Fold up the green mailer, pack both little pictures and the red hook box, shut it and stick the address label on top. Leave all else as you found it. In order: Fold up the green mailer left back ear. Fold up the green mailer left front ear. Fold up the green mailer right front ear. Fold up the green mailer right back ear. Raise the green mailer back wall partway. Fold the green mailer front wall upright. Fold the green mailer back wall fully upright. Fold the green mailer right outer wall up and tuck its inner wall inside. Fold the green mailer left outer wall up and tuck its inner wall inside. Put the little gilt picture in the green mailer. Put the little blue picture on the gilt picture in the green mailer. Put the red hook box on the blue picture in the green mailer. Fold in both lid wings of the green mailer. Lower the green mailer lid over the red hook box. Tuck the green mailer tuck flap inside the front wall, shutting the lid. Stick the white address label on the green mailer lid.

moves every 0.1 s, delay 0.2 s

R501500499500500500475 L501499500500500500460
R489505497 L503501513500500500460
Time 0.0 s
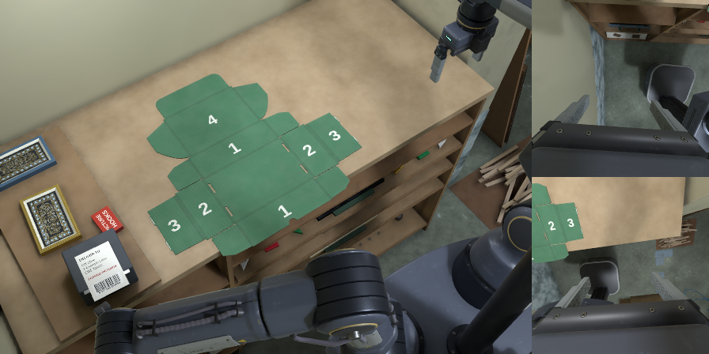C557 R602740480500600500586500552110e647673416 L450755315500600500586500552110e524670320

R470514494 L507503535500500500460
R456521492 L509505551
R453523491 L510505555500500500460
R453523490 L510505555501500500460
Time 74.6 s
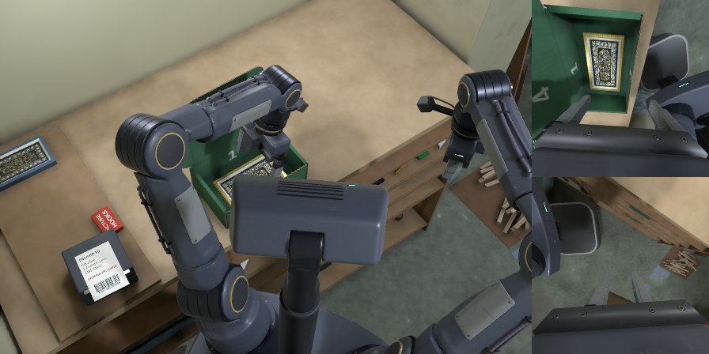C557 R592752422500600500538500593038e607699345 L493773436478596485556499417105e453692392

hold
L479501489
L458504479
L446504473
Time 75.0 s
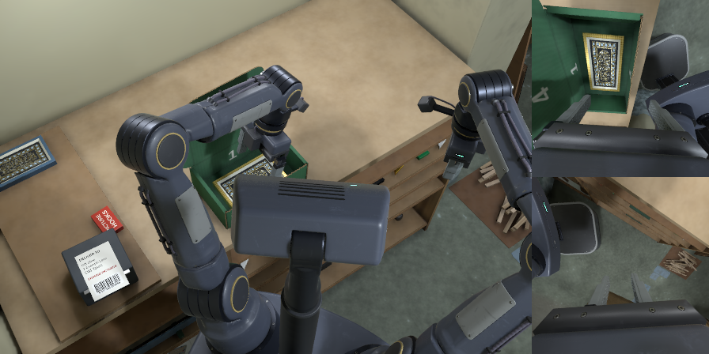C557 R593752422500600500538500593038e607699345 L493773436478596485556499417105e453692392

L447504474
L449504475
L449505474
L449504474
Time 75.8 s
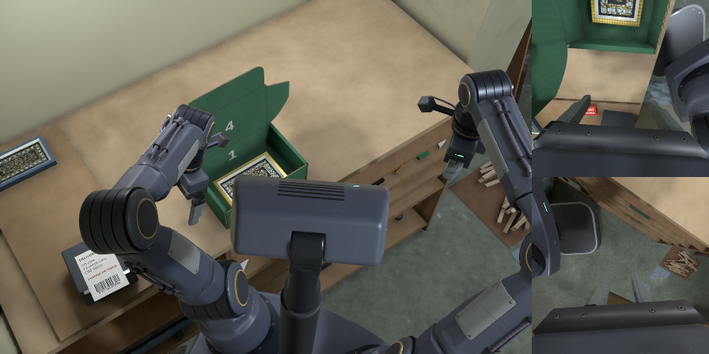C557 R592752422500600500538500593038e607699345 L449777415479597485556499417105e446689356

L444504497
L446504510
L447504520
L448503526
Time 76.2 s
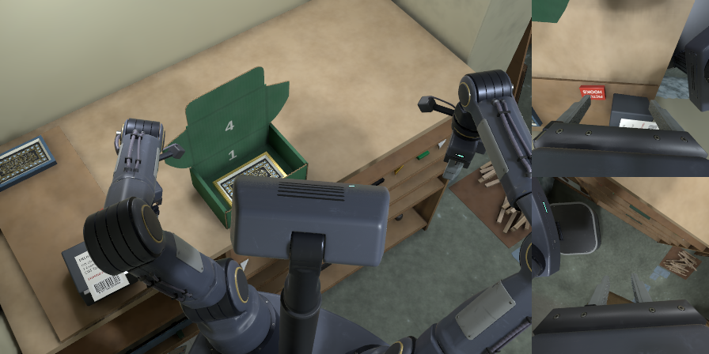C557 R592752422500600500538500593038e607699345 L426780412479597485556499417105e448688350

L450503529501501501500
L451503530
L450504530
L450504531
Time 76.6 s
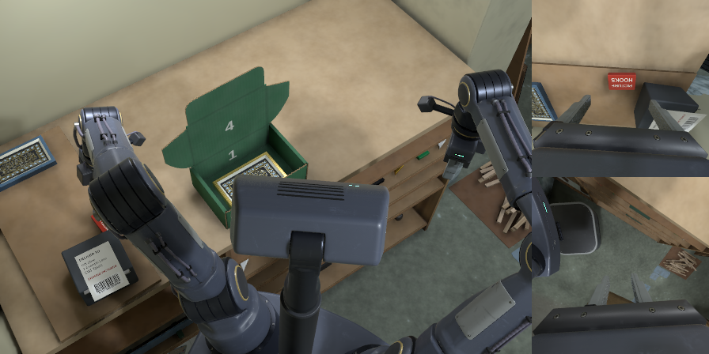C557 R592752422500600500538500593038e607699345 L405781422479597485556499417105e447688366

L450504531
L450504531
L451504530
L450504531
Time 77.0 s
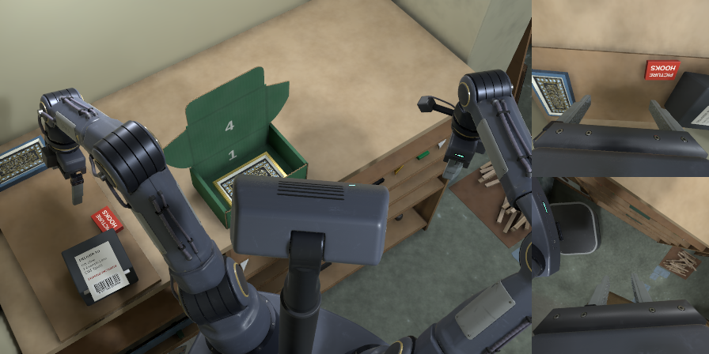C557 R592752422500600500538500593038e607699345 L384783434479597485556499417105e444693388

L451504531
L452507531
L454511531
L462523529
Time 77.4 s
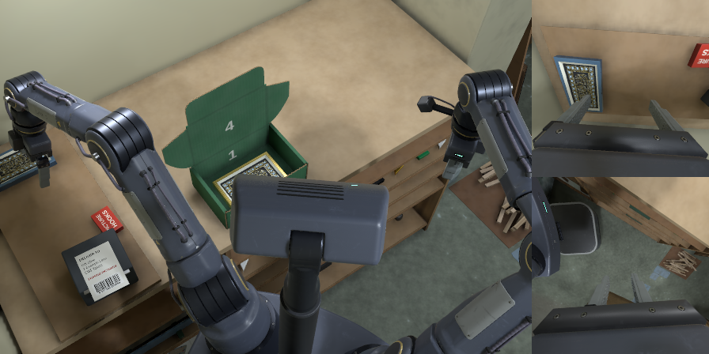C557 R592752422500600500538500593038e607699345 L360785449479597485556499417105e432711409

L472533525
L486524515
L496509506
hold
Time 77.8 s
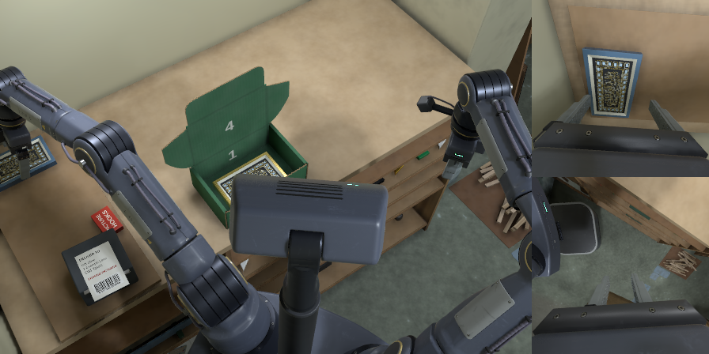C557 R592752422500600500538500593038e607699345 L348795458479597485556499417105e422729417

hold
L501500500
hold
L501500500
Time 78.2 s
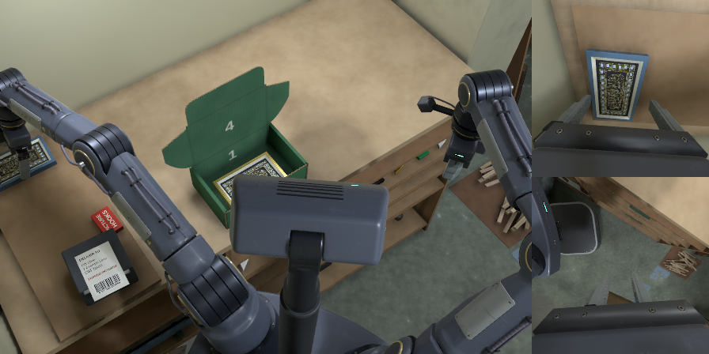C557 R592752422500600500538500593038e607699345 L347796459478597485556500417105e421732418

hold
hold
L501499499
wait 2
L498502503
L496506506
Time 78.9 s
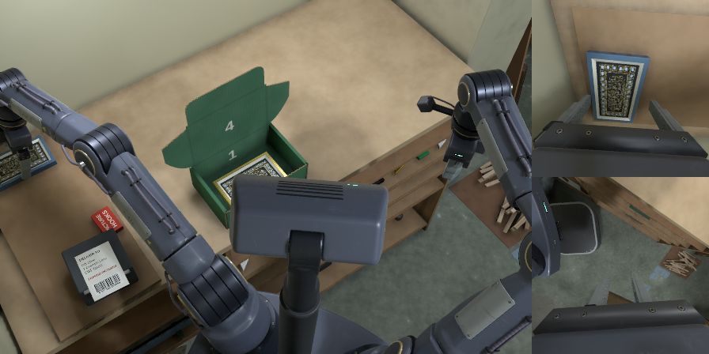C557 R592752422500600500538500593038e607699345 L348796459478597485556500417105e421732418

L497512504
L499514501
L501512499
L501507498
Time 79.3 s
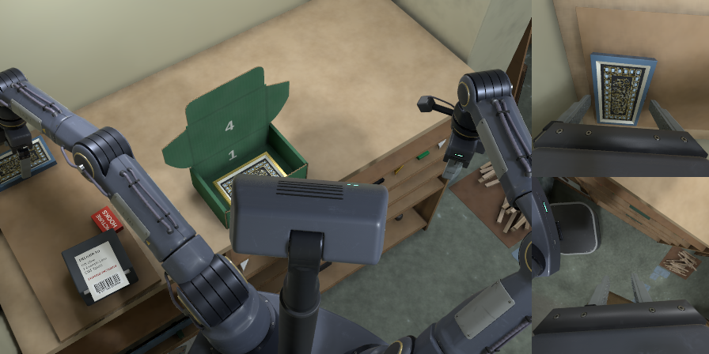C557 R592752422500600500538500593038e607699345 L346799461478597485556500417105e419737419

L501503498
L500500499
hold
L501499499500500500495
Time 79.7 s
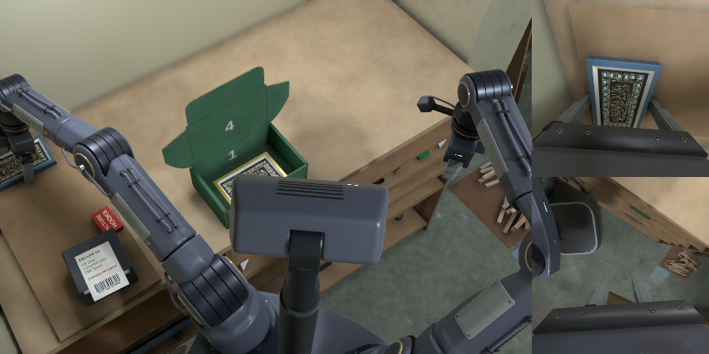C557 R592752422500600500538500593038e607699345 L347803461478597485556500417105e419737420

hold
hold
L500498498500500500495
hold
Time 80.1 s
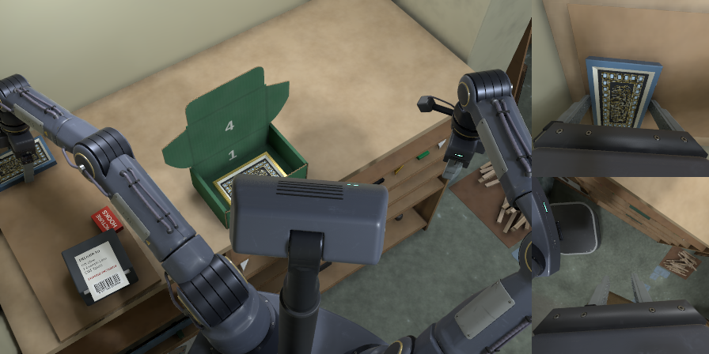C557 R592752422500600500538500593038e607699345 L347803461478597485556500417101e419737420

L500499499500500500495
hold
hold
L501498499
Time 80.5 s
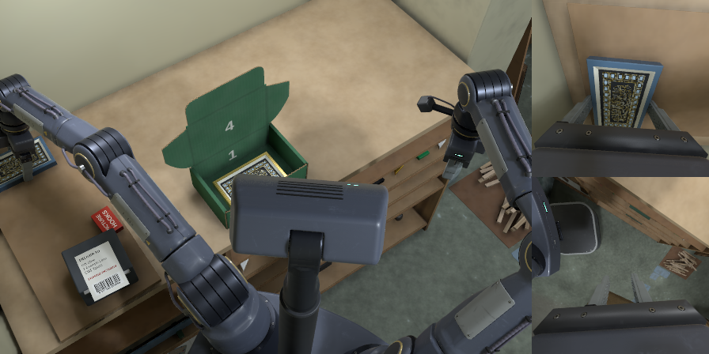C557 R592752422500600500538500593038e607699345 L347803461478597485556500417096e419737420

L501493499
L501485498
L504471493
L508459488
L510451486
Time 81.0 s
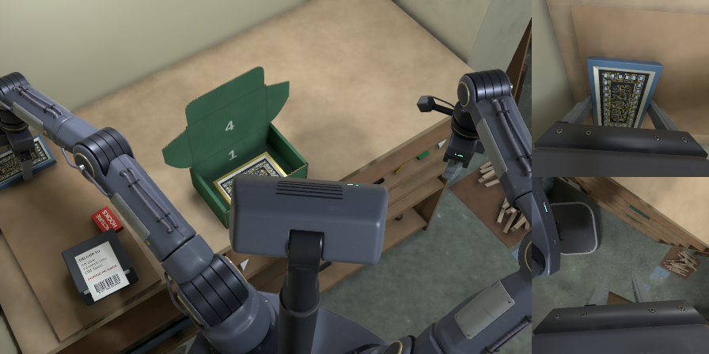C557 R592752422500600500538500593038e607699345 L347801461478597485556500417095e419737420

L509454487
L506472491
L502490496
hold
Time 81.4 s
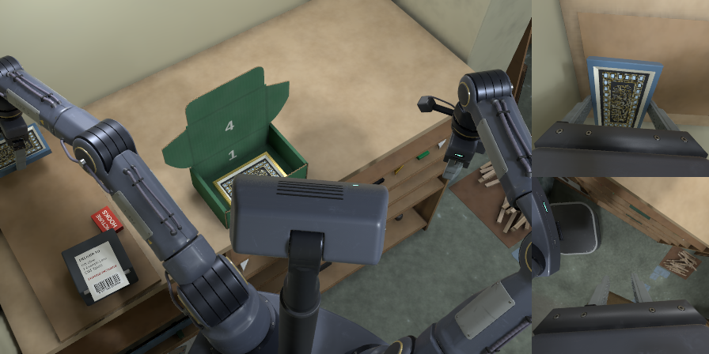C557 R592752422500600500538500593038e607699345 L350781456478597486555500417095e424724415

hold
L501498499
hold
hold
L501497498
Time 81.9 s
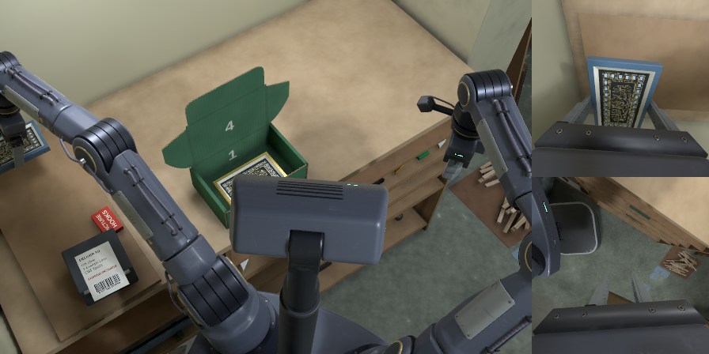C557 R592752422500600500538500593038e607699345 L350781456478597485556500417095e424724415

hold
hold
hold
L516498490
L531498481
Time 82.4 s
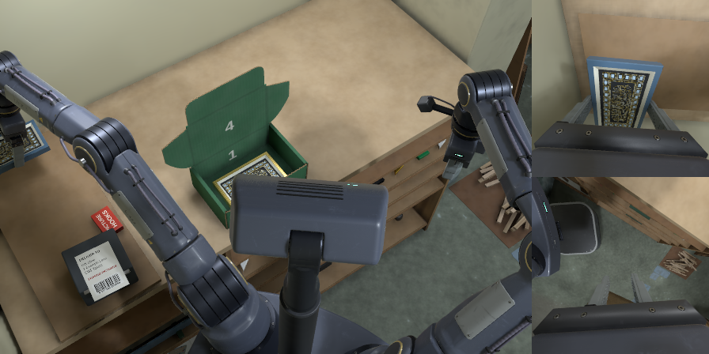C557 R592752422500600500538500593038e607699345 L350780456478597485556500417095e424723415

L542496474
L545498472
L548499471500499499500
L548499471
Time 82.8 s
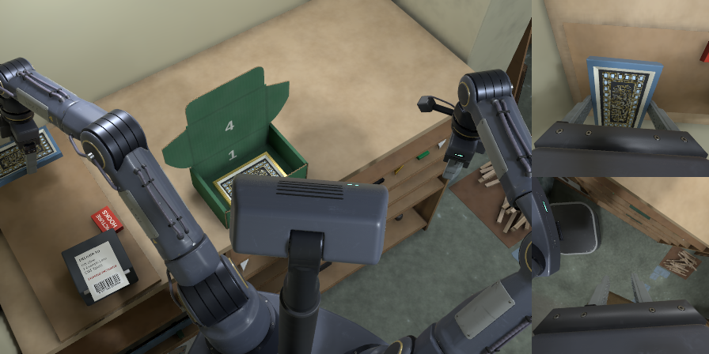C557 R592752422500600500538500593038e607699345 L363780448478596486555500417095e436705405

L548498470
L549498470
L549498470
L549499470
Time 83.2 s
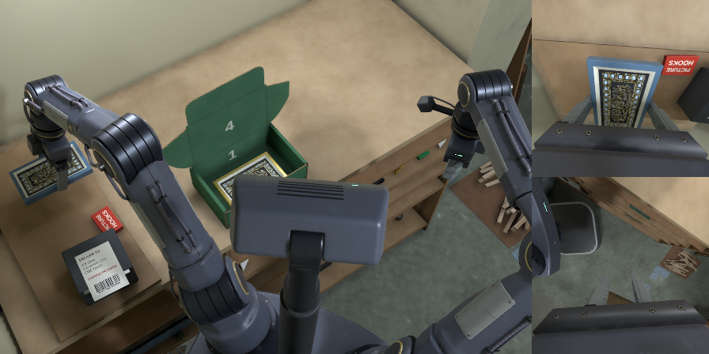C557 R592752422500600500538500593038e607699345 L380780438478597486556500417095e443695392

L547499471
L549498471
L548498471
L549498470
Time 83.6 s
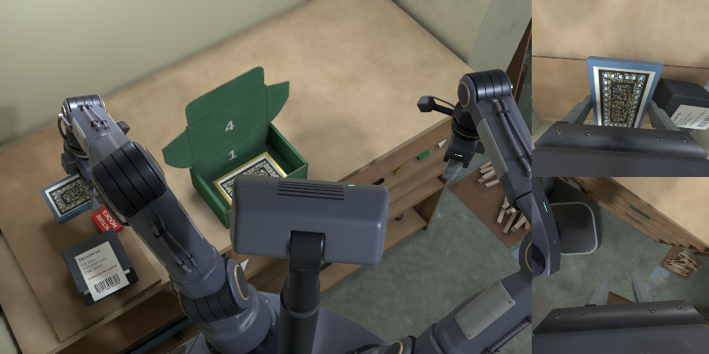C557 R592752422500600500538500593038e607699345 L401780426478597486556501417095e447688372

L548498472
L549498475499499500500
L550499487
L550499505500499499500
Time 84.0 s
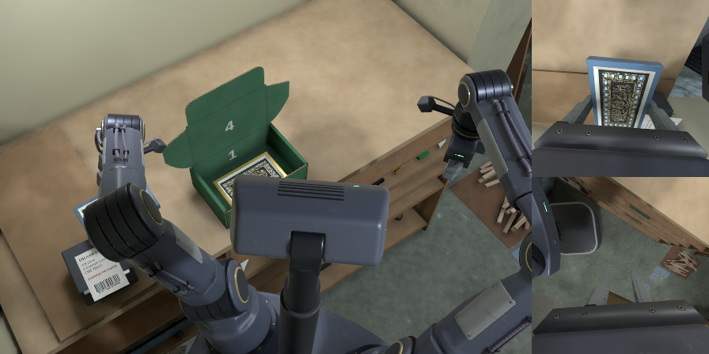C557 R592752422500600500538500593038e607699345 L421779414478597486556501417095e447688353

L548499521
L547499529
L546499532
L545499532
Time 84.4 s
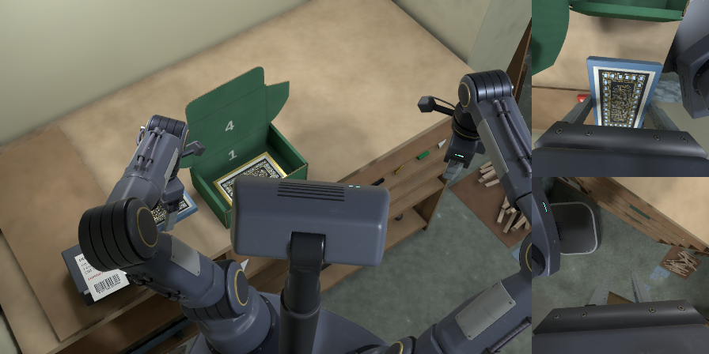C557 R592752422500600500538500593038e607699345 L441779415478597486557501418095e446689353

L546499533
L545499532
L546499531500499500500
L546499531
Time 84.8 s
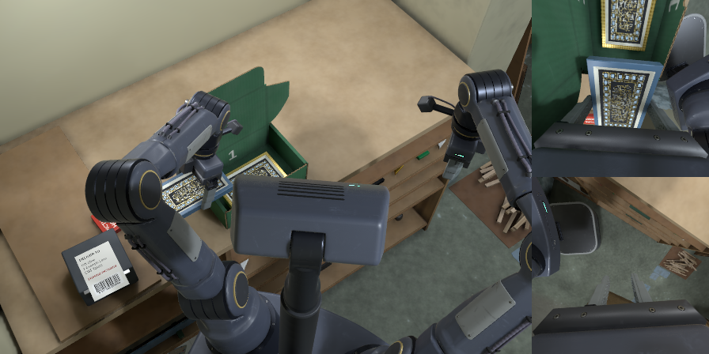C557 R592752422500600500538500593038e607699345 L460779428478597485557500418095e446689371

L545502531
L542507530
L533520523
L518537512
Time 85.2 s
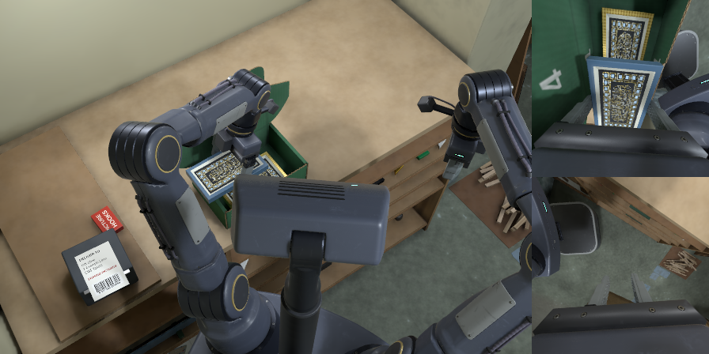C557 R592752422500600500538500593038e607699345 L480779442478596485558500418095e452691391

L506543504
L500536500
L499523499
L500514498
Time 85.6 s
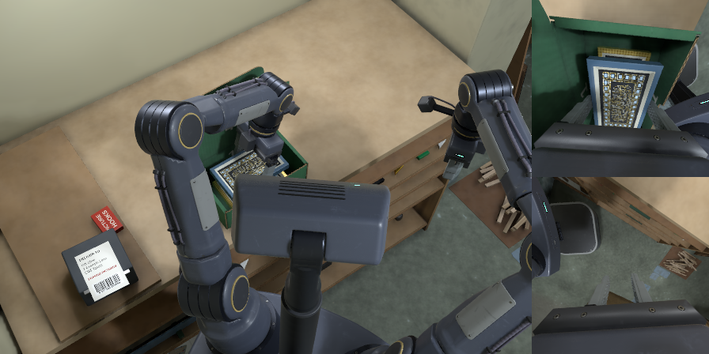C557 R593752422500600500538500593038e607699345 L490793448478596485558500418095e459697405

L500508499
L499503499
hold
hold
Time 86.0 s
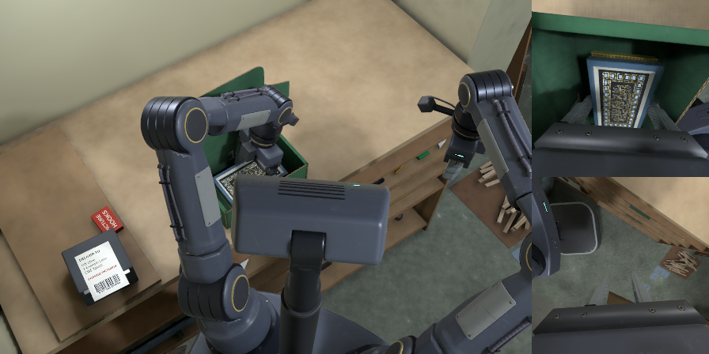C557 R592752422500600500538500593038e607699345 L489800448478597485558500418095e460698408

hold
hold
hold
L499500500
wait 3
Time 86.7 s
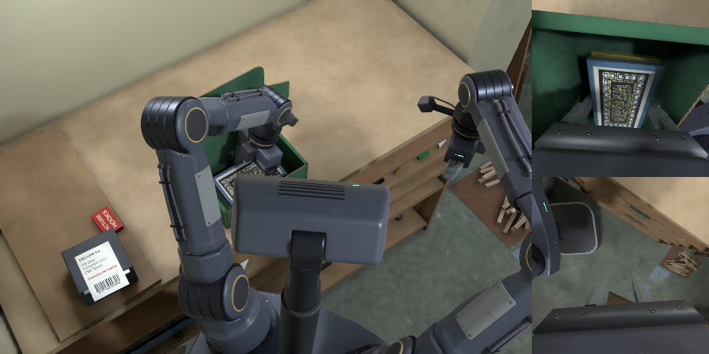C557 R592752422500600500538500593038e607699345 L489801448478597485558500418095e460699409

L500499499500500500510
hold
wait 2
L499495499
L499477499
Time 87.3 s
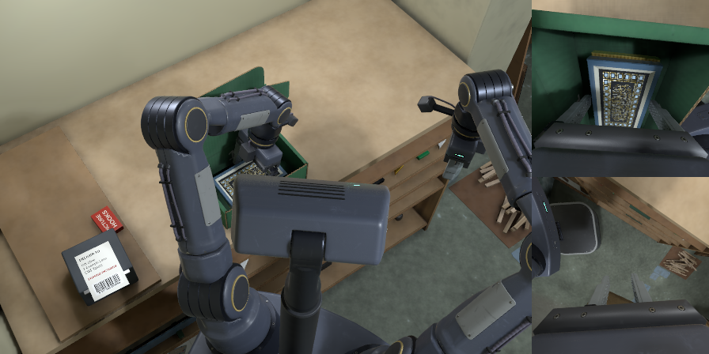C557 R592752422500600500538500593038e607699345 L489801449478597485558500418105e460699409

L499457497
L494449490
L487454482500499500500
L480471476501494499500
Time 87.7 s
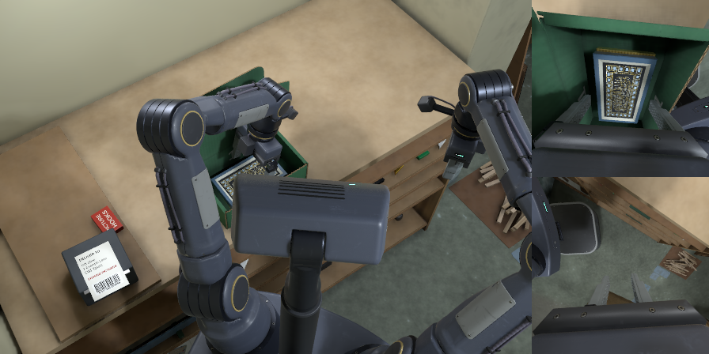C557 R592752422500600500538500593038e607699345 L489789448479597485558500418105e457694400

L476488473502488499495
L473496474502483500500
L472498475503481500500
L472500478503481500500
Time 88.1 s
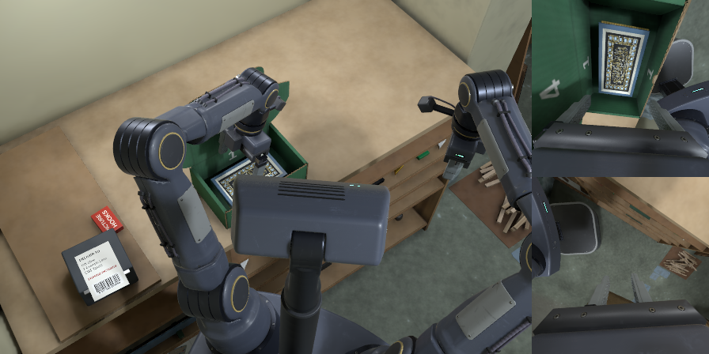C557 R592752422500600500538500593038e607699345 L481779439481597485564501423105e452691389

L471500479503481500495
L470499480503481500500
L471499480503481499495
L470500479504481499500
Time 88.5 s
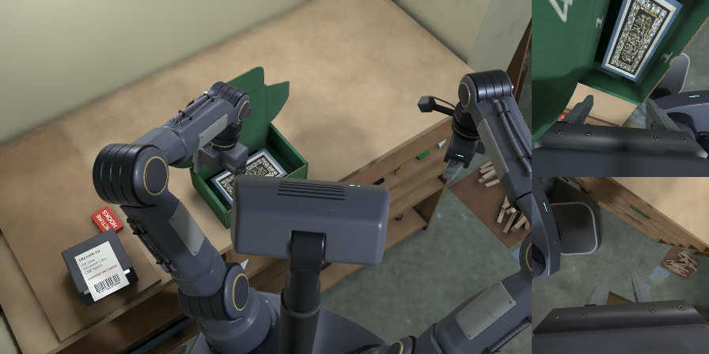C557 R592752422500600500538500593038e607699345 L469779430485598485583504445095e447689375

L470500479504481500495
L470500479503481500500
L470500480503481500495
L471500481503481500500
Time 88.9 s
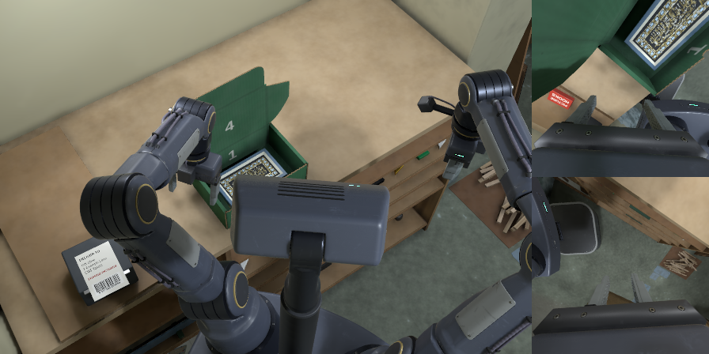C557 R592752422500600500538500593038e607699345 L457779422490599487595505470085e445689360

L470499481503481500495
L468499483503481500500
L467500486504481500495
L467500492504481500500
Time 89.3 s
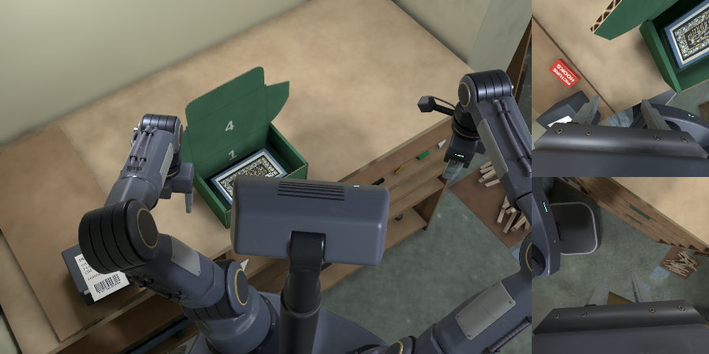C557 R592752422500600500538500593038e607699345 L444779414495599489600505498075e446689349

L466500498503481500496
L465501505503481500500
L466501510503481500500
L467501513504481500500
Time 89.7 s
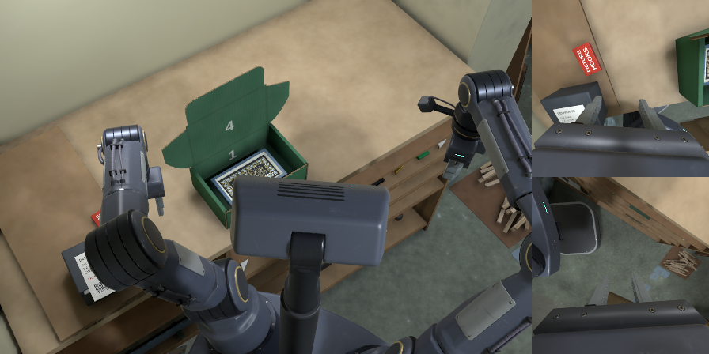C557 R592752422500600500538500593038e607699345 L430779411498600493597504526066e449689345

L468503514504482500500
L469510513503484500500
L471520512503486500500
L481535508502492500500
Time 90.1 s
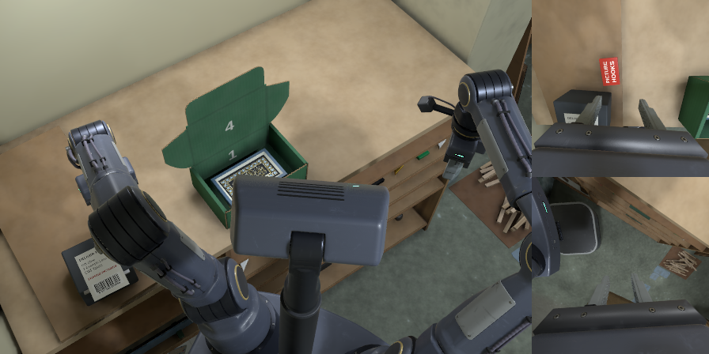C557 R592752422500600500538500593038e607699345 L416780416500600498586501551066e449687355

L491543503
L498531500
L500511499
hold
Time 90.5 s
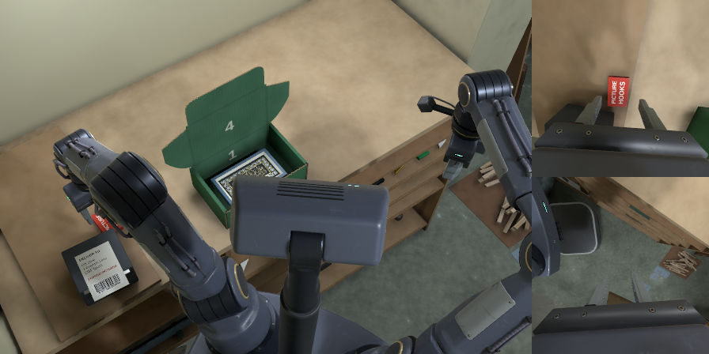C557 R592752422500600500538500593038e607699345 L408794420501600500579500562066e447688371

hold
hold
hold
L501500499
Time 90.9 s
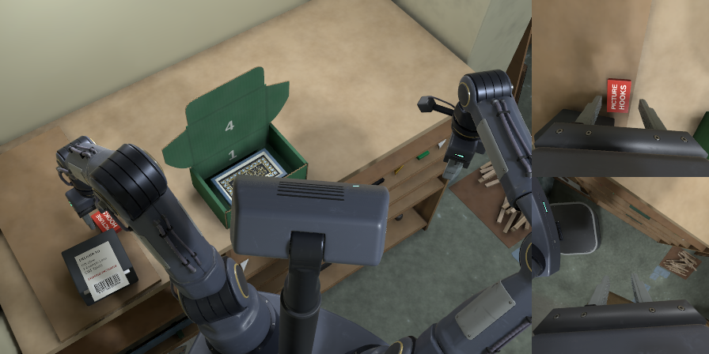C557 R592752422500600500538500593038e607699345 L408796420500600500579500562066e447689373

L501500500
hold
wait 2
L498502498500499500497
L495506498500498500500
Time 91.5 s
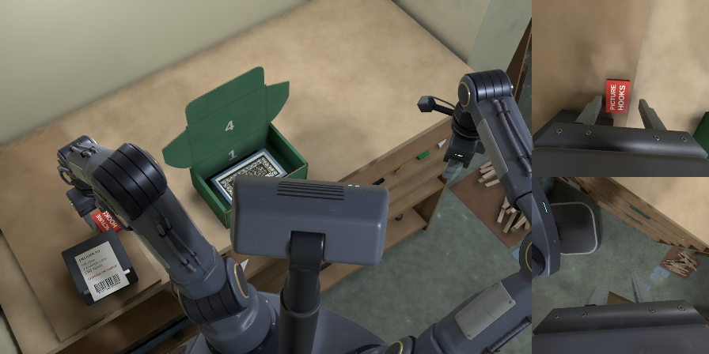C557 R592752422500600500538500593038e607699345 L408797420500600500579500562066e447689373

L496512498
L498514499
L500512499500500500497
L500508499
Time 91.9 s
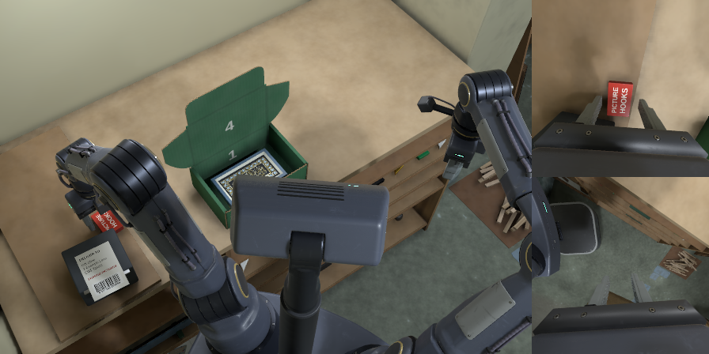C557 R592752422500600500538500593038e607699345 L407799420500600500578500563063e446689376

hold
L500501499
hold
L501499499500500500497
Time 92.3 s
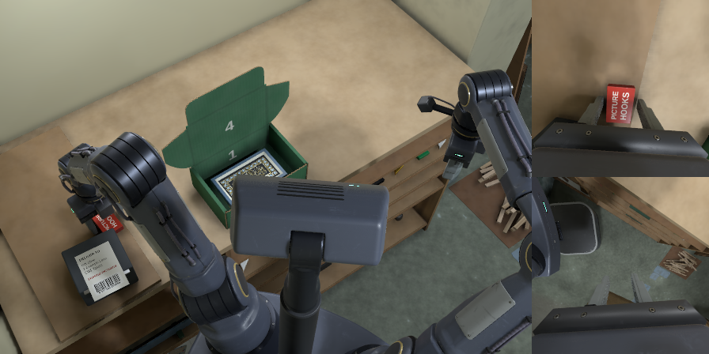C557 R592752422500600500538500593038e607699345 L406803420500600500578500563060e446690380

L501499499
L500499499500500500497
hold
L500499499501500500497
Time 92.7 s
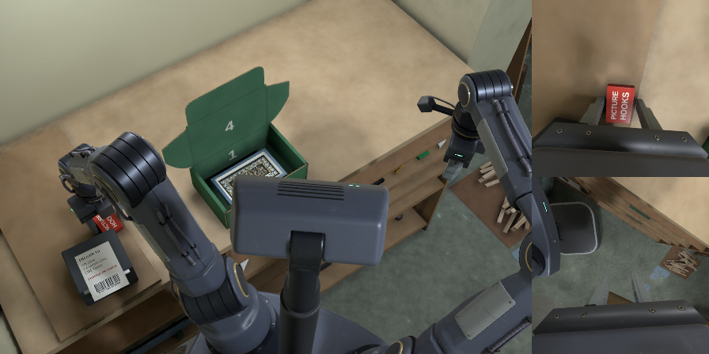C557 R592752422500600500538500593038e607699345 L407803420500600500578500563057e446690380

hold
L500499499500500500497
L500500499
L500500499500500500497
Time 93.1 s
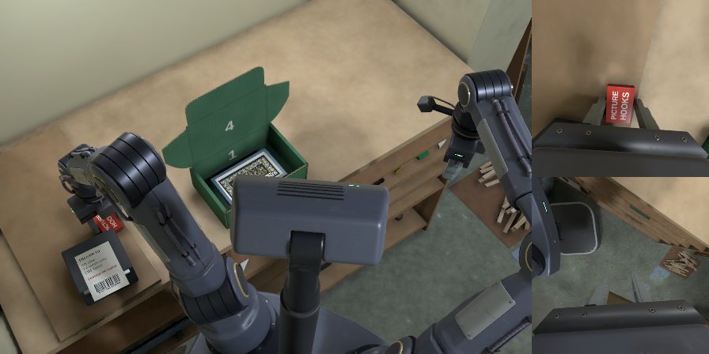C557 R592752422500600500538500593038e607699345 L407803420500600500578500563051e446690380

hold
L500499499500500500497
hold
hold
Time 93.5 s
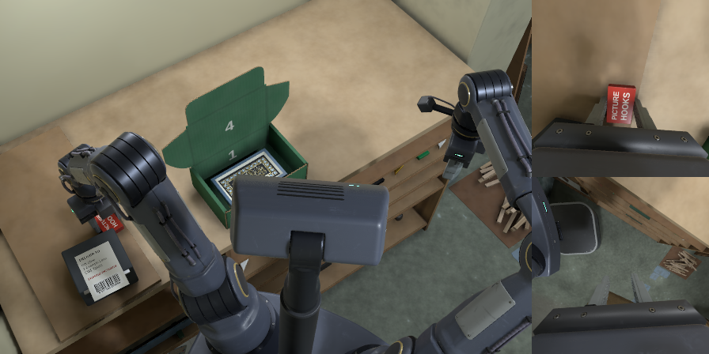C557 R592752422500600500538500593038e607699345 L406804420500600500578500563045e446690380

hold
L500496499500500500497
L500490499
L501479499
L501465499
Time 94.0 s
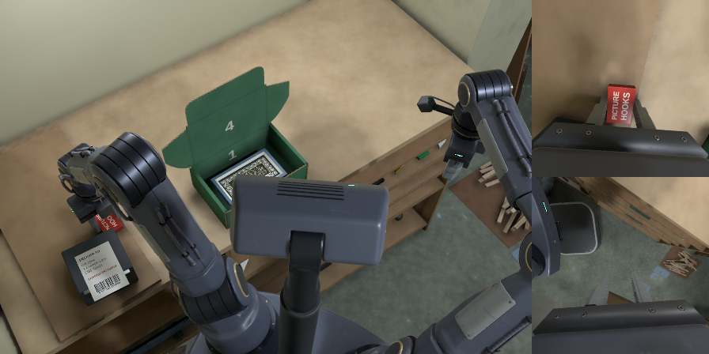C557 R592752422500600500538500593038e607699345 L406803420500600500578500563044e446690380

L500456499
L500454499
L500464499
L500481499
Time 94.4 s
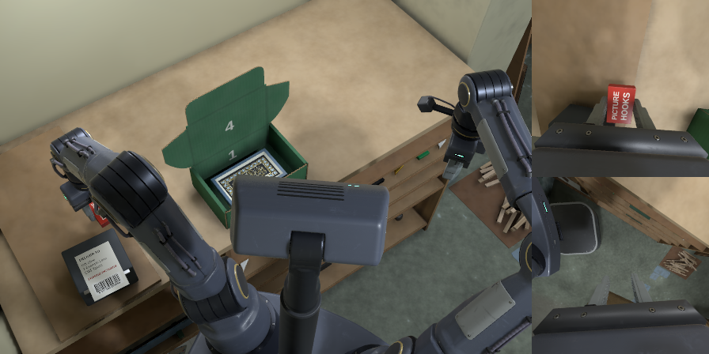C557 R592752422500600500538500593038e607699345 L407788420500600500578500563044e447688369

L500496499500500500500
hold
hold
hold
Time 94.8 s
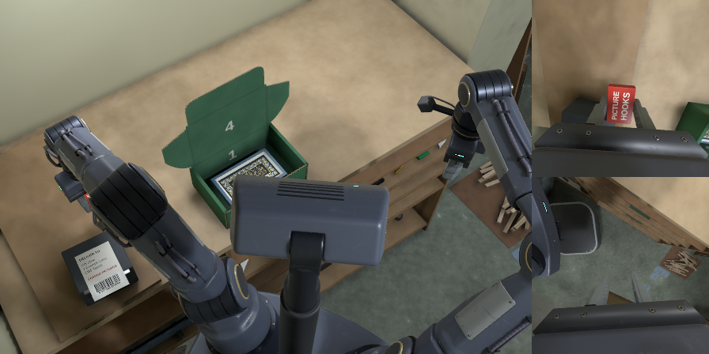C557 R592752422500600500538500593038e607699345 L407781420500600500578500563044e448687364

hold
L500499498
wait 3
L520499489
L540498479500501500500
L551497474e512501451
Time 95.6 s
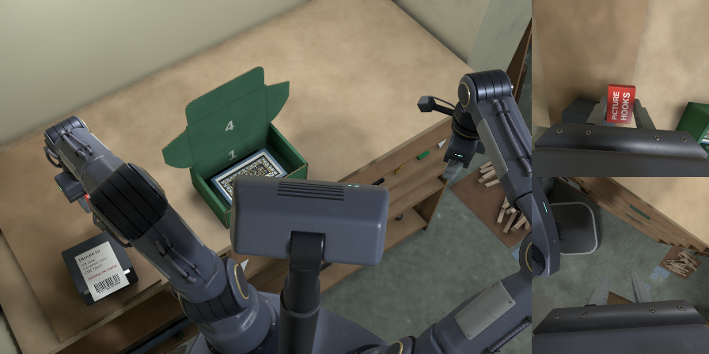C557 R592752422500600500538500593038e607699345 L407781419500600500578500563044e448687364

L551497477500502500500
L551498490
L551498505500501500500
L550499519500501499500
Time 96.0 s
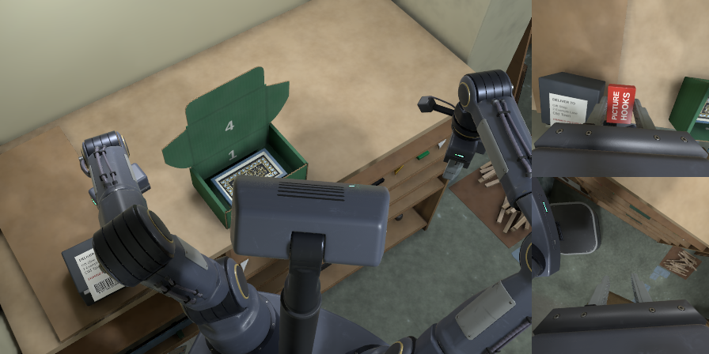C557 R593752422500600500538500593038e607699345 L428780410500600500579500561044e452688346

L547499528500502499500
L545500532
L546500532500501499500
L546499532500501499500
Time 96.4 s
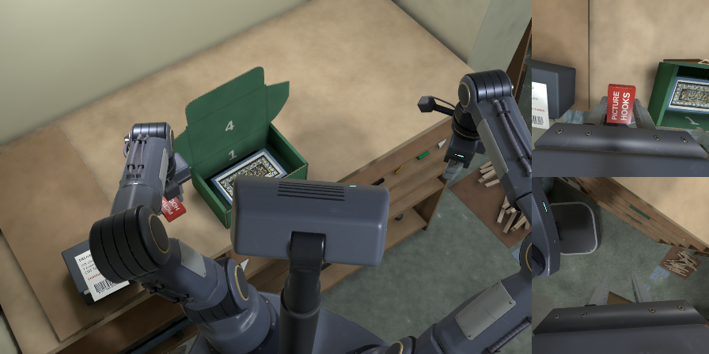C557 R592752422500600500538500593038e607699345 L448780419499600500580501560044e451688347

L545499532500502499500
L545499532
L546500532501501499500
L544500531501501500500
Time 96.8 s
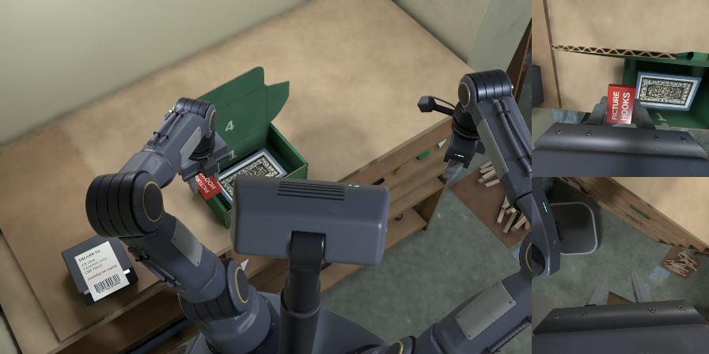C557 R592752422500600500538500593038e607699345 L467780433500600499581501558044e447688363

L544503531
L533519523
L521535515
L508535506
